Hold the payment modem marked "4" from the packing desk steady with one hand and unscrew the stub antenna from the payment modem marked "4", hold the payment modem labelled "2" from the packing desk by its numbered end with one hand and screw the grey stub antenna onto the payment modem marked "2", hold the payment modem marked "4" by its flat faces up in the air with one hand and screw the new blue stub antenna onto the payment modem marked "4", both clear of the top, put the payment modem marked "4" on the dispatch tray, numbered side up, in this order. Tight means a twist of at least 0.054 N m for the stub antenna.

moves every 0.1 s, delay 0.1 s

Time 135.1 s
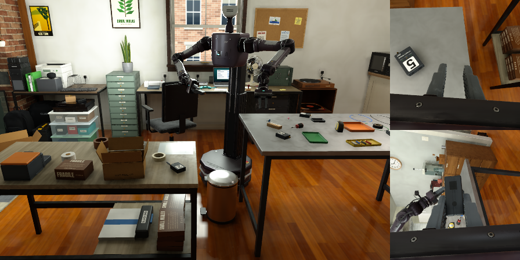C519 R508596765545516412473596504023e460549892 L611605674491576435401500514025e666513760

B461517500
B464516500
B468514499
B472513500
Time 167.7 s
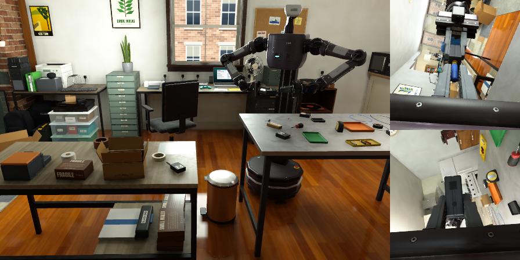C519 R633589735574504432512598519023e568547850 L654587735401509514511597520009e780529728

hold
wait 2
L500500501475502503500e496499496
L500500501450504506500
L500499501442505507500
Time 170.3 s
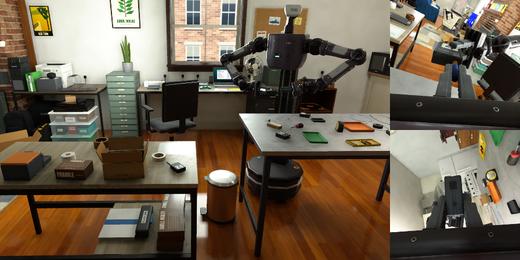C519 R633589735574505433511598519023e568547850 L653587735401509513511471595009e778527726

L501500501445505507510
L500500501466503504508
hold
hold
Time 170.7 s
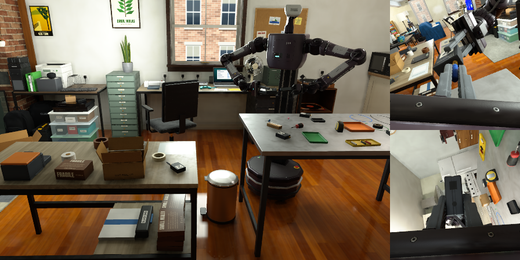C519 R634589735574505433511598519023e568547850 L654587735401509514516541590009e778527726

L501499501500500500500
hold
hold
hold
L500499501524498497500
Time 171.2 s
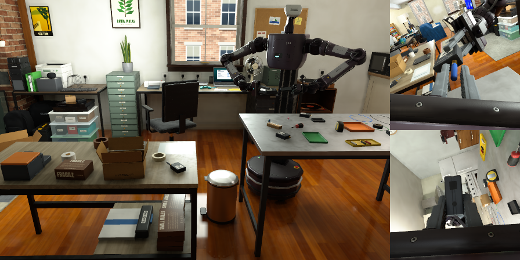C519 R633589735574504433511598519023e568547850 L654587735401509513516545588017e778527726

L500499501549496494500
L500500501557495492500e498501499
L500500501557495492500
L500499501558495492500
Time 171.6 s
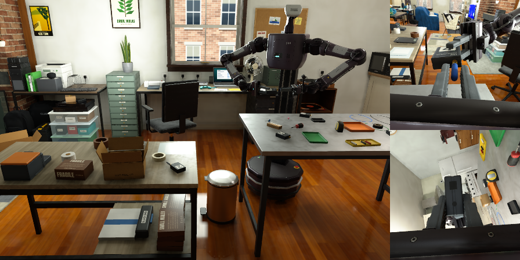C519 R633589735574504433511598519023e568547850 L654587735401509514513488598017e778527726

L501500502558495492500
L501499501558494493500
L500499501558494492500
L500499501558495492500e497500498
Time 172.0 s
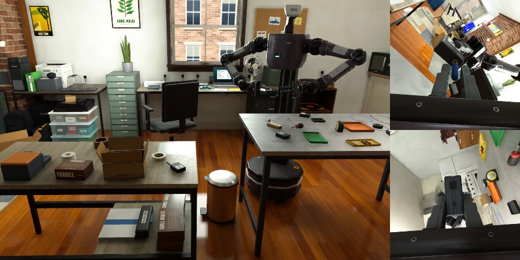C519 R633589735574504433511598519023e568547850 L654587735401509514500416554017e778528727

L500499501557495493500
L500499501557495493500
L501500502558495492500
L501500501558495492500
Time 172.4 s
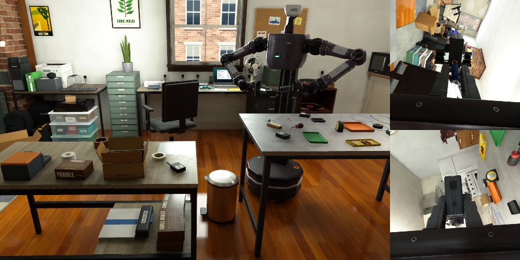C519 R633589735574504433511598519023e568547850 L653587735401508514488406469017e778528727

L500499501557495492500
L500499502558495492500
L500499502558495492500
L500500501557495493500
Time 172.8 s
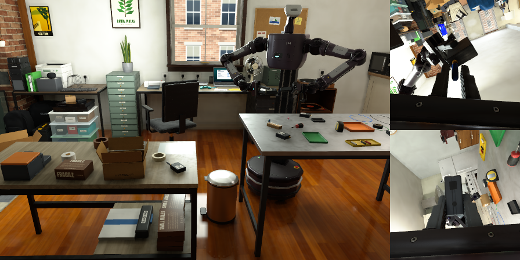C519 R633589735574504433511598519023e568547850 L654587735401509514484466407017e779528727

L500500501558495493500
L501499501558495492500e498499498
L501499501557495492500
L500499501557495492500
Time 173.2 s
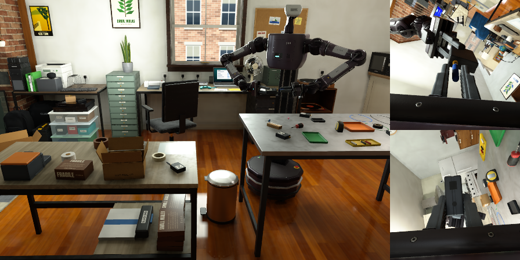C519 R633589735574504433511598519023e568547850 L654587735401509514493551415017e779528727

L500500502558495492500
L500499501558495493500
L500499501554495493483
L500499501533497496500
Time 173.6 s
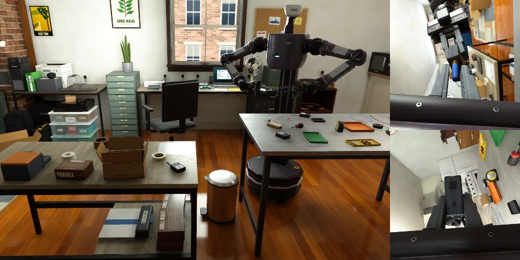C519 R633589735574504433511598519023e568547850 L654587735401509514507599485017e779529728

L501500501511499498500
hold
L500499501500500500500
hold
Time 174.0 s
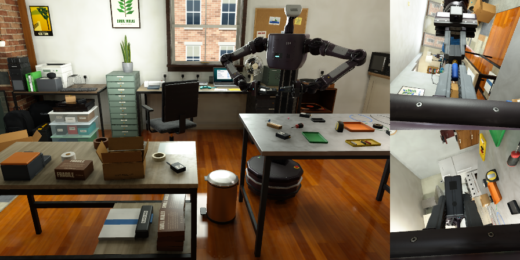C519 R633589735574504433511598519023e568547850 L654587735401509514511598515010e780529728

hold
hold
L500499502475502504500
L500499502450504507500
L500499501442505507500
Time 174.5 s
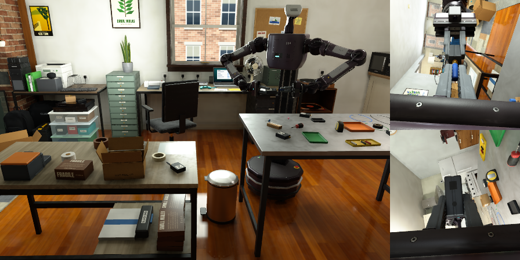C519 R633589735574504433511598519023e568547850 L654587735401509513509600500008e780529728

L500499501442505507500
L500500501442505508500e497499496
L500500501442505508500
L500499501442505507500
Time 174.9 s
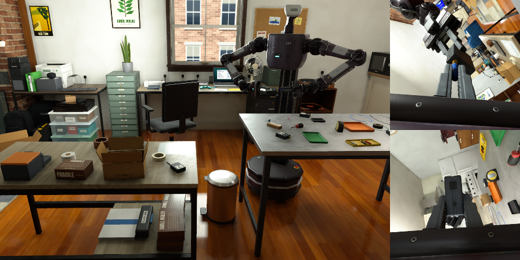C519 R633589735574504433512598519023e568547850 L654587735401508513495563423008e779528728

L501500502441505507500
L501500502441505507500
L500500501442505507500
L500499501442505507500
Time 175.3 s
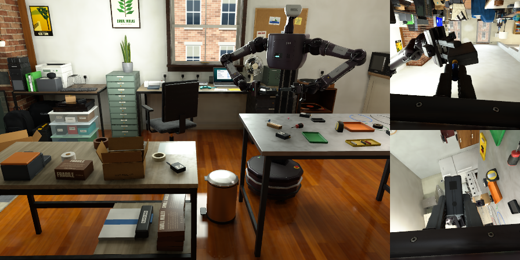C519 R633589736574504433512598519023e568547850 L654587735401509514485479403008e779528727

L500499501441504508500
L500500501441504508500
L500500501441505508500e498498496
L500499501441505507500
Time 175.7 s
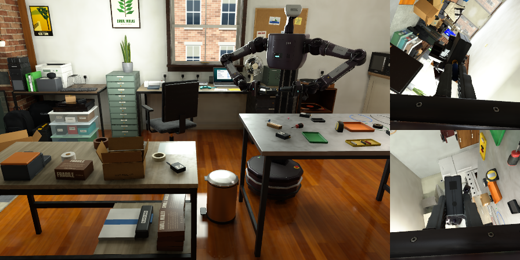C519 R633589735575504433511598519023e568547850 L654587735401509514485417447008e779528727

R500499501500501500500 L500499501442504508500
L501500501442505508500
L501499501442505508500
L500499501442505508500
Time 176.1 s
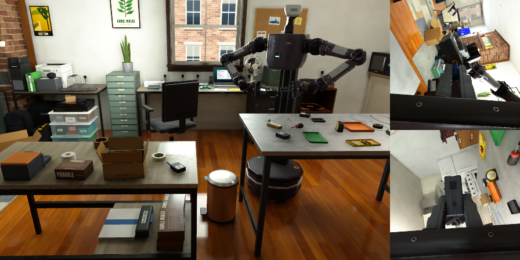C519 R633589736574504433511598519023e568547850 L654587735401509514496405532008e778528727

L500499501441505508500
L500499501441504508500e497499497
L500500501442504508500
L500500501442505508500
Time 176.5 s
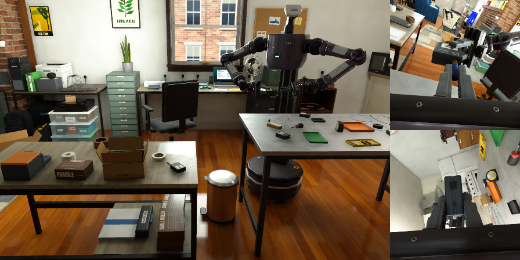C519 R633589735574504433511598519023e568547850 L654587735401509514511476597008e778527726

L501500501446505507510
L501499501465503504509
hold
hold
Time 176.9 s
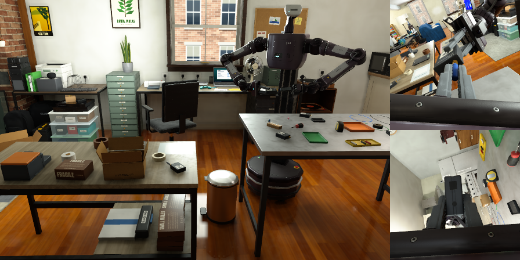C519 R633589735574504433511598519023e568547850 L654587735401509514517548586008e778527726

L500499502500499500500
L500499502
hold
hold
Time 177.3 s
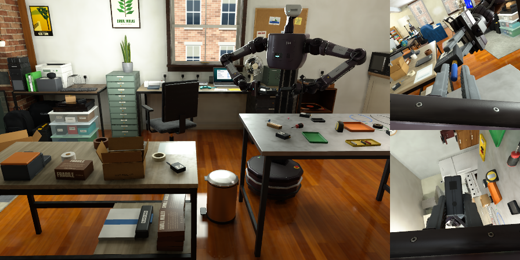C519 R633589735574504433511598519023e568547850 L654587735401509513516549586017e778527726

L500500501525498497500
L500500501549496494500
L501499501557495492500
L501499501558495492500e499498498
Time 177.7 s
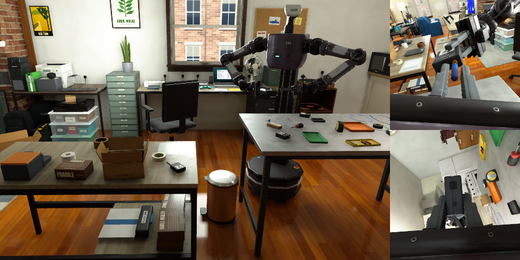C519 R633589735574504433511598519023e568547850 L653587735401509513515525596017e778527726

L500499501559495492500
L500499501558495493500
L501500502558494492500
L500500501558494492500
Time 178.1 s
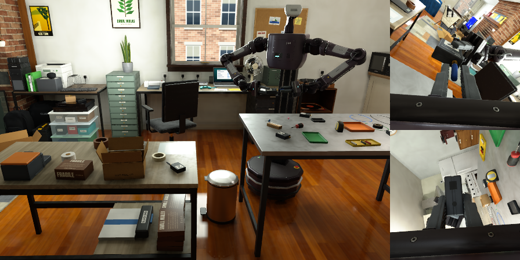C519 R633589735574504433511598519023e568547850 L653587735401509514506441580017e778527726

L500499501558495493500
L500499501558495493500
L500499501558495492500
L501500501559495492500
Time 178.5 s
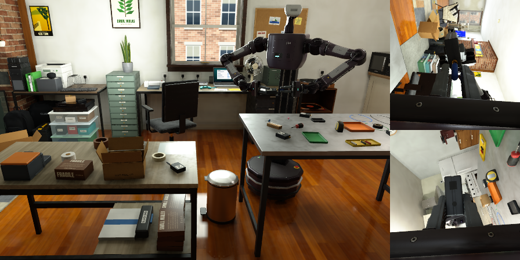C519 R633589735574504433511598519023e568547850 L654587735401509513491401494017e778528727

L501500502558495492500
L500499502558495492500
L500499501558495492500e498501499
L500500501558495492500
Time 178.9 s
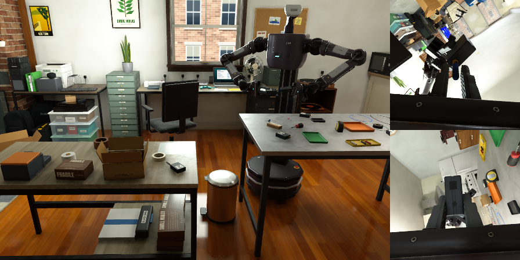C519 R633589735574505433511598519023e568547850 L654587735401509514484444419017e779528728

L500499501558495493500
L500499501558494493500
L501499501558495492500
L501499502558495492500
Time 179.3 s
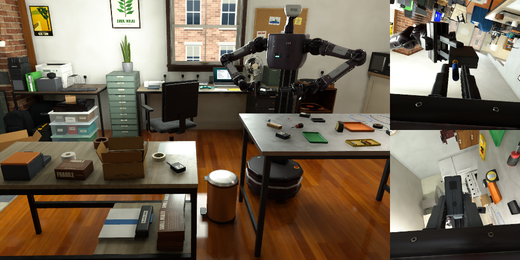C519 R633589735574504433511598519023e568547850 L653587735401509513490529405017e779529728

L500499501558495492500e497500498
L500500501559495492500
L500499501558495493500
L500500502554495493483
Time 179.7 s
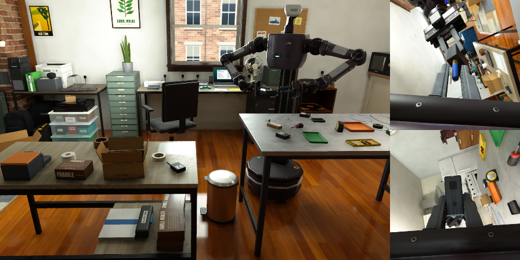C519 R633589735574505433511598519023e568547850 L654587735401509514503593462017e779528728

L500500501533497496500
L501499501512499499500
hold
hold
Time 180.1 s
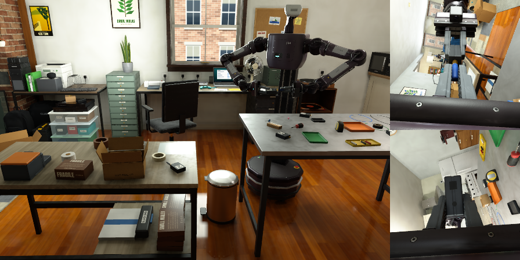C519 R633589735574504433511598519023e568547850 L654587735401509514511598514009e779529728

L500499501499500500500
hold
hold
L501500501476502503500
L501500501451504507500
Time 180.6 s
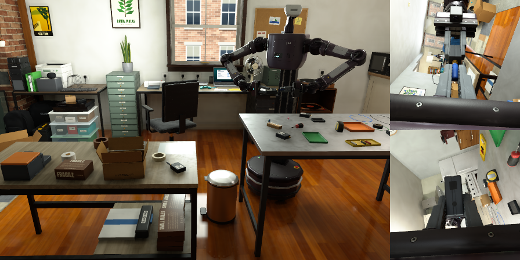C519 R633589735574504433511598519023e568547850 L654587735401509514510599509009e779529728

L500499501443505508500
L500499501442505507500
L500499501442505507500
L501500502442505507500
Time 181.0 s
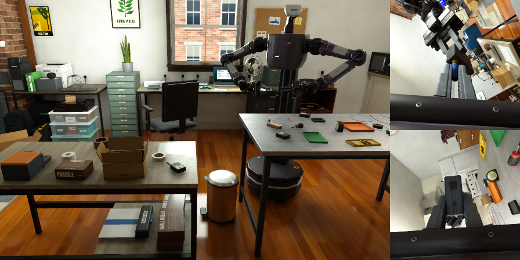C519 R633589735574504433512598519023e568547850 L653587735401509514497572430009e779529728

L501500502442505508500e497498496
L501499501442505508500
L500499501442505507500
L500499501442505507500
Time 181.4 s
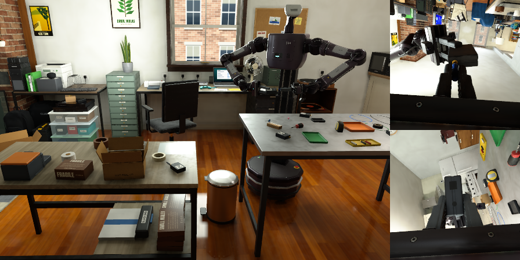C519 R634589735574504433512598519023e568547850 L654587735401509514485491401009e779528727

L501499502442505508500
L501499502442505508500
L501500502443505508500
L500499501443505508500
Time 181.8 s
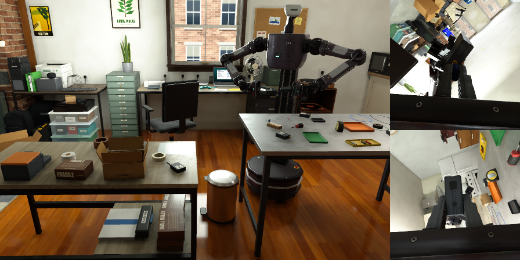C519 R634589736574504433512598519023e568547850 L654587735401509514485418445009e779528727

L500499501442505507500
L500499501442505507500
L501500502442505508500e496499496
L501500502442505508500
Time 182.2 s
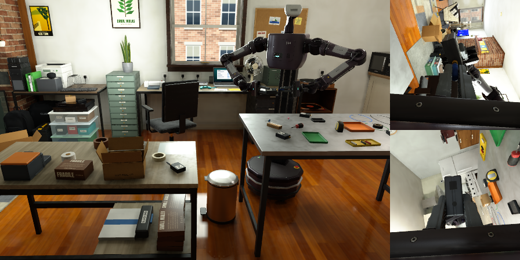C519 R633589735574504433512598519023e568547850 L653587735401509514493402519009e779528727

L501499501442505508500
L501499501442505508500
L501499501442505508500
L500499501442505507500
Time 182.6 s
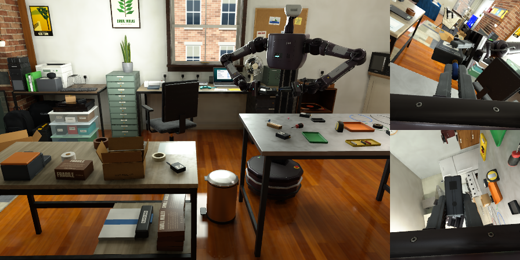C519 R634589735574504433512598519023e568547850 L654587735401508513509461592009e778527726

L500499501441505507500
L501500501446505507500
L501500501466503504500
hold
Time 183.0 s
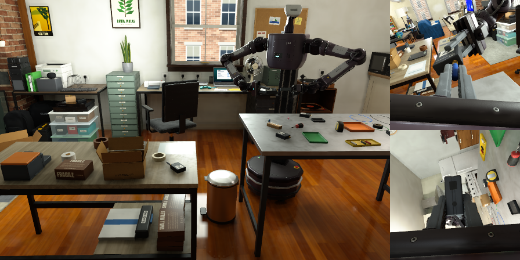C519 R633589735574504433511598519023e568547850 L654587735401509514516540590009e778527726

L501499501498500500500
hold
L500499501499500501522
hold
hold
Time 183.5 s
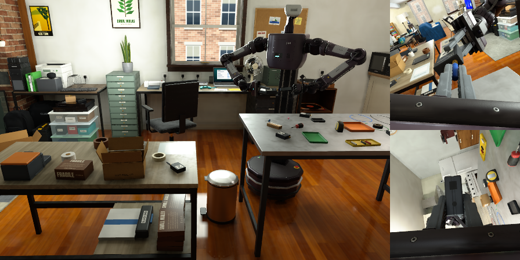C519 R633589735574504433511598519023e568547850 L654587735401509514516544588008e778527726

hold
hold
hold
hold
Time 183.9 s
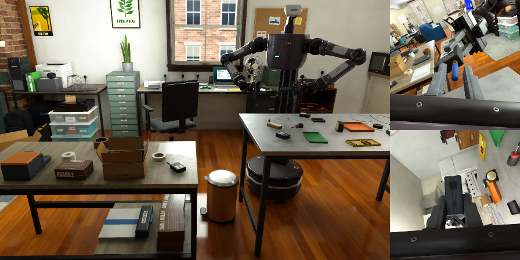C519 R633589735574505433511598519023e568547850 L653587735401509514516545588030e778527726

hold
L506499501500500499500
L512499500501500498500
L516501497503500495500
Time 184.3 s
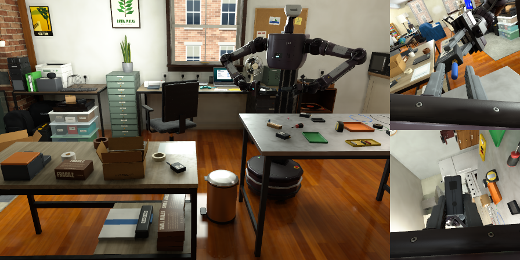C519 R633589735574504433511598519023e568547850 L655587735401510514516544588030e779526727

L514504494505500491540
R500503500498501503500 L503509493508499485540
R498509499497502507500 L490514492510499480540
R495517498495503513500 L481516492511498477540
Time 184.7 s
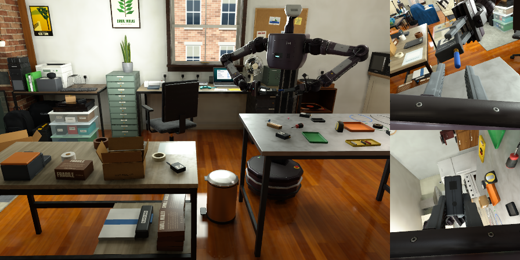C519 R634590735573506432508598517023e568547850 L658590732404525514522532592034e783521730

R493523496493503518500e498497493 L477516493511496476539e479505480
R493525496493503520500 L476516494510496478500
R494523497493503520500 L476517495508496481500
R496517499495502515500 L478517499505497486500
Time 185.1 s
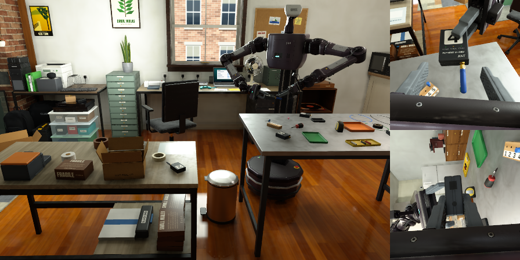C519 R631600733567518428482598508023e567546848 L648598728417553517525509597080e775523722

R498510500497502509500 L480515503502498492500
R499504501 L483513504501499497500
L486511504
L490508503
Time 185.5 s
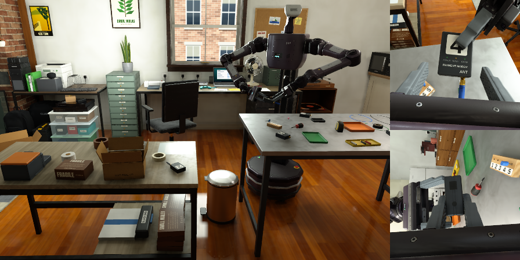C519 R629605733563523425471595505023e567547847 L640604729422561517523502597080e763528715

L493504503
L497502502
L500500501
hold
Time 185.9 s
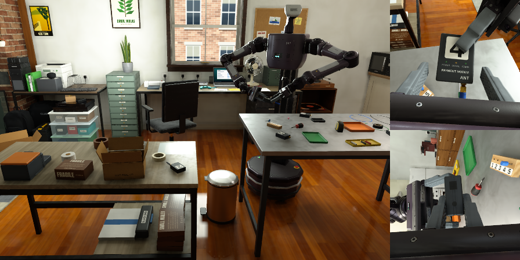C519 R629605733563523426471596505023e567546847 L637606730422561517523502597080e759530714

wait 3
L500499501500500500460
L501499501500500500460
L501499501500500500460
hold
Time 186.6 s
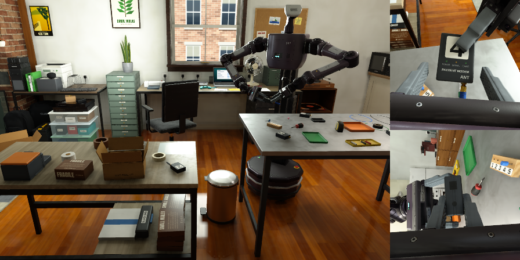C519 R629605733563523426471596505023e567546847 L637606730422561517523502597080e759530714

L500500501500500500460
L500500501500500500460
R501499501 L500499501499500500490
L500499501499500500490
L500500501500500500490
hold
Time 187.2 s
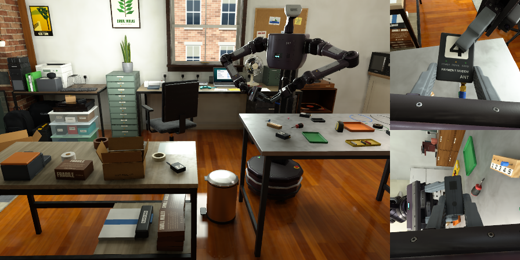C519 R629605733563523425471596505023e567547847 L637606730422561517523502597054e759530714

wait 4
R501499501500499500524
hold
hold
hold
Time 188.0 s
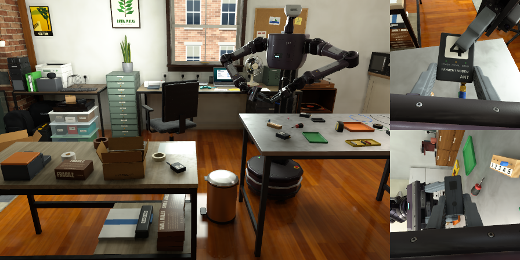C519 R629605733563523426471595505023e567546847 L637606730422561517523502597054e759530714

hold
hold
hold
hold
L501498501
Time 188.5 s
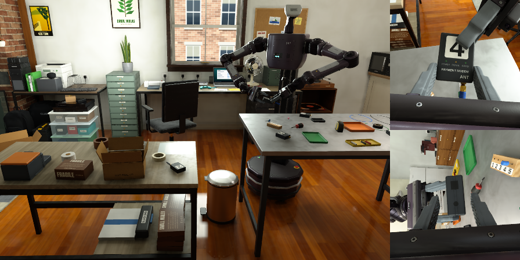C519 R629605733563523426471596505047e567546847 L637606730423561517523502597054e759530714

hold
hold
hold
R497498505
R492496511
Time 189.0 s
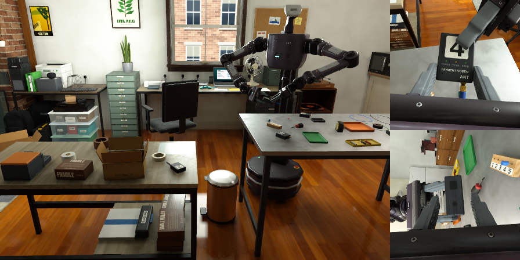C519 R629605733563523426471596505047e567546847 L637606730422561517523502597054e759530714

R485494519
R482493523 L501500500500499499500
R485494520 L506501493501495497500
R491495513 L512502483502490495500
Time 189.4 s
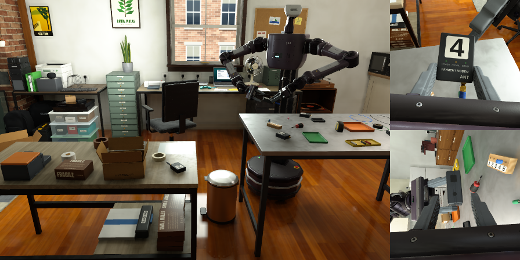C519 R624603740563523426471595505047e566542854 L637606729423561517522502597054e759530714

R496497506 L521505467505483491500
L529508454507476488500
L534508448507472487500e509489503
L536508447506470487500
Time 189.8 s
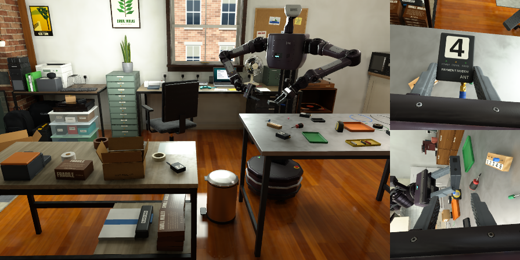C519 R621602743563523426471596505047e566540857 L645609716429570502497494600054e763528715

R500499501 L536508446504469488500
L536508447503468490500
L536507446502467492500
L537507446501467493500
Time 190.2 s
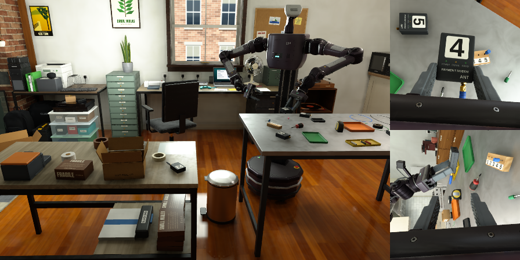C519 R621602743563523426471596505047e566540857 L659612695445581482457491590054e766524717

L537507446499466495500
L536507447497466496500e490502494
L535507449495468497500e487503493
L532510453494470498500e484506492
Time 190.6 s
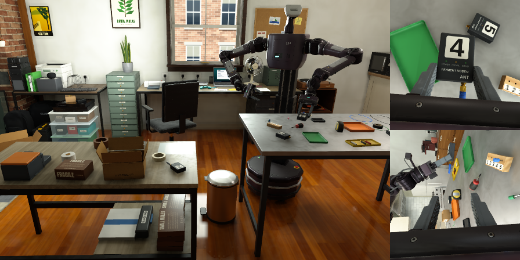C519 R621601743563523426471595505047e566540857 L677616668471585457414496551054e765525715

L526518465495477499500
L518523477496484500500
L509521489498492500500
L503515497499498500500
